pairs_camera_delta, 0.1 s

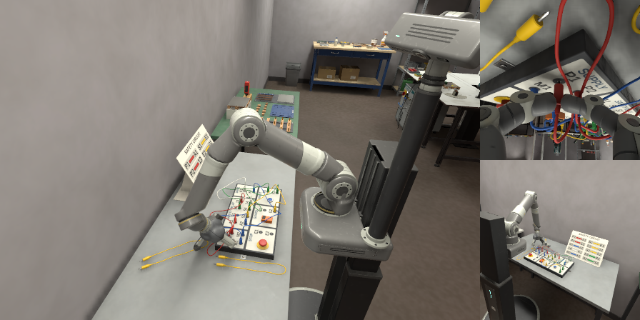R -51 334 1244, 48 46 75, -63 -42 66, 4, tips 0 -17 158, 30 126 156, 0 11 160, -30 123 159. Base. Camera 1844, 2 -86 -51

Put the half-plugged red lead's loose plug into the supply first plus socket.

position x=+0 y=+2 z=+1 rotation rx=-0.1 ry=+0.0 rz=+0.0 grip=+17 thumb thumb_x=+0 thumb_y=-7 thumb_z=-1 index index_x=+0 index_y=-1 index_z=+1 middle middle_x=+0 middle_y=+12 middle_z=-1 ring ring_x=+0 ring_y=+3 ring_z=-3 | base forward=+0 left=+0 turn_left=+0.0
